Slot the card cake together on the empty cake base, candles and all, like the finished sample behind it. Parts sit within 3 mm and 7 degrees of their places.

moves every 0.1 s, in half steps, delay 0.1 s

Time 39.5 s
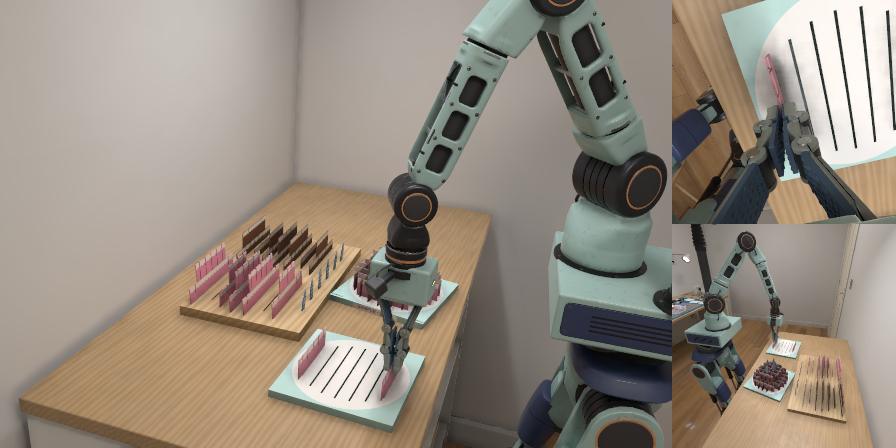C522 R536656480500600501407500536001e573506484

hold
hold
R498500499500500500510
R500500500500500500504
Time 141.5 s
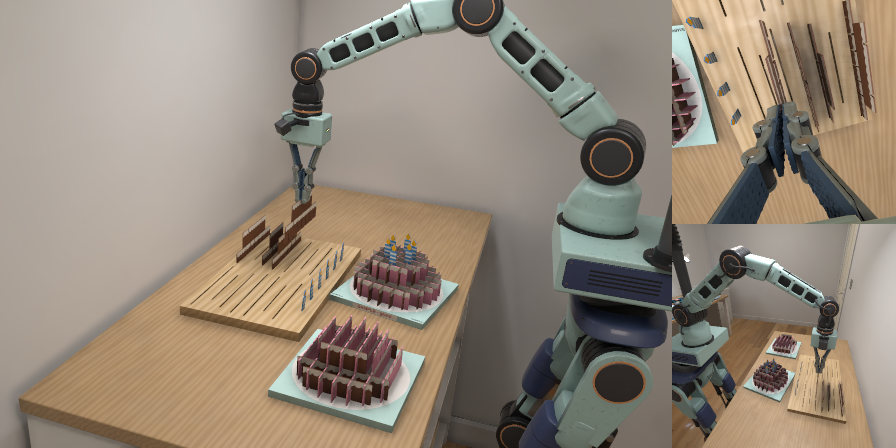C522 R492626592500600500406499535001e571523574

R519486408500536500500
R520492404500536500500
R521496406498538499500
R521500406498538499500
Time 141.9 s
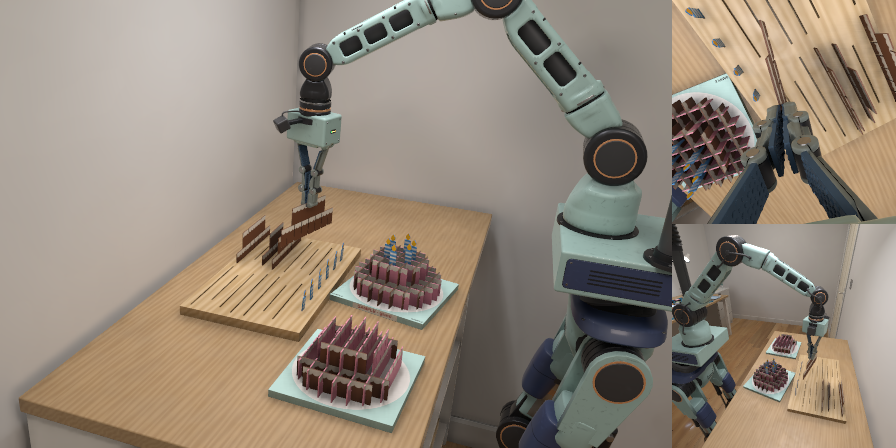C522 R496622573500600501419499559001e575514564

R520502404498538499500
R521500406500536500500
R521498406499536502500
R522500405498538499500
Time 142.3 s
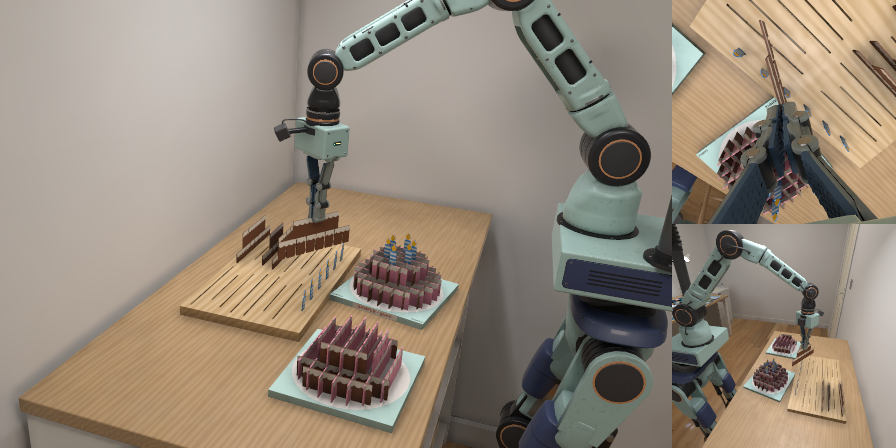C522 R501622552500600500439500579001e578510553

R522500405498538499500
R520500404498538499500
R520500404499538502500e513492445
R521500406500536500500
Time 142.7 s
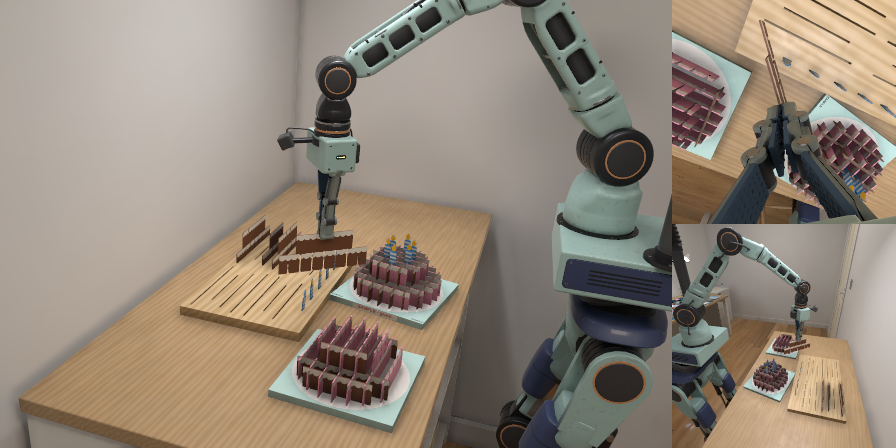C522 R507622529500600500468500595001e581507540

R522500405500538500500
R521500406498538499500
R521500406497536500500
R522500405497538500500
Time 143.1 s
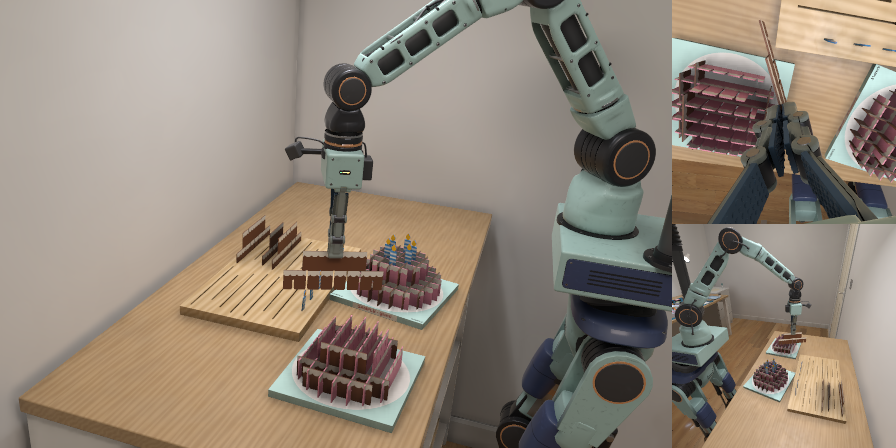C522 R511622511500600500492500600001e583506532

R522502405500538500500
R521504406500536500500
R518506412500534500500
R517508422497532500500
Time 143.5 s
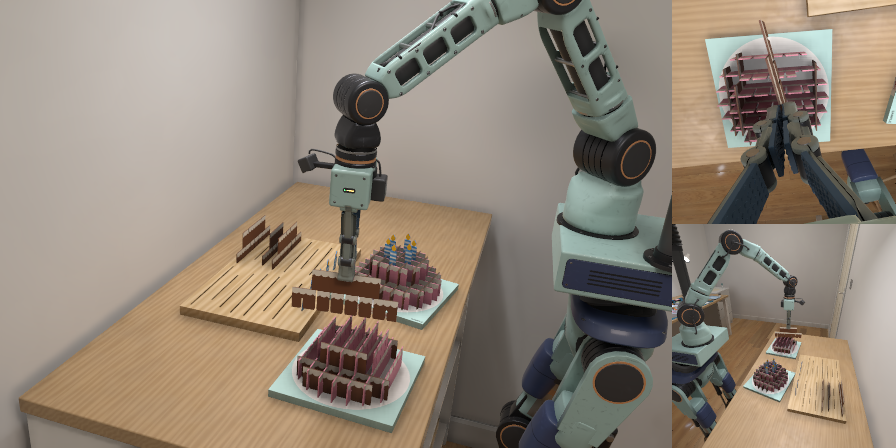C522 R516623491500600500520499598001e585508522

R512508444497524500500
R508510467499514502500
R503506487
hold
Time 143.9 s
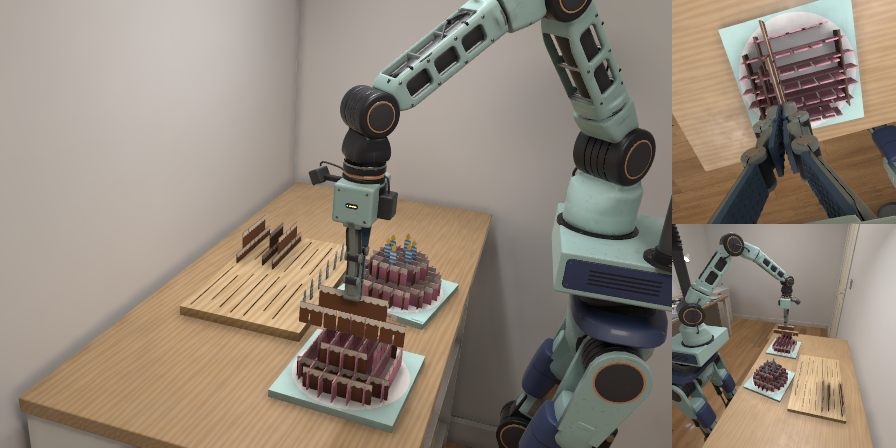C522 R518625480500600500534500594001e586510515

hold
hold
hold
R500502500501502498500
R497506503
